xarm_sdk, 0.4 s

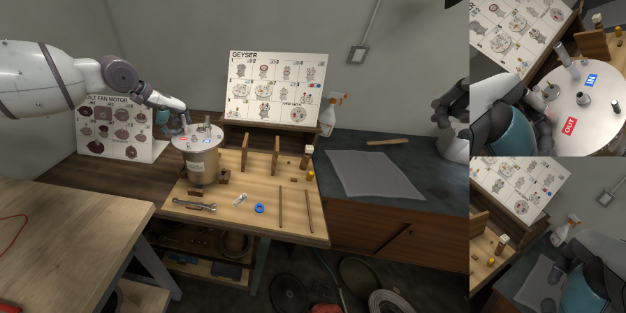R 636 -386 371, 0 1 -100, 98 19 0, 11, tips 24 36 133, 26 80 136, 9 54 93. L 735 325 225, 0 1 -100, -80 60 1, 0, tips 26 -44 133, 29 -60 133, 9 -56 79. Base. Head 11 40. Camera 226 16 578, 76 14 -64, 19 -98 0
right.set_servo_cartesian([636.1, -385.9, 371.3, 179.8, -0.4, 101.2])
right.set_gripper_position(77)
right.move_thumb(23.9, 36.2, 133.0)
right.move_index(26.2, 80.4, 135.6)
right.move_middle(8.7, 54.4, 93.0)
left.set_servo_cartesian([734.7, 325.3, 225.1, 179.7, 0.6, -127.2])
left.set_gripper_position(0)
left.move_thumb(25.5, -44.3, 133.4)
left.move_index(28.7, -59.7, 133.4)
left.move_middle(8.9, -56.1, 78.7)
base.move(0.0, 0.0, 0.0)
head.move(10.8, 39.7)

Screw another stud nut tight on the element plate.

right.set_servo_cartesian([637.3, -385.6, 370.7, 179.8, -0.4, 101.2])
right.set_gripper_position(80)
right.move_thumb(23.8, 36.1, 133.0)
right.move_middle(8.7, 54.4, 92.5)
left.set_servo_cartesian([738.3, 326.2, 223.7, 180.2, 0.7, -127.5])
left.move_thumb(25.3, -40.7, 132.9)
left.move_index(28.8, -64.8, 134.8)
left.move_middle(8.9, -55.3, 78.5)
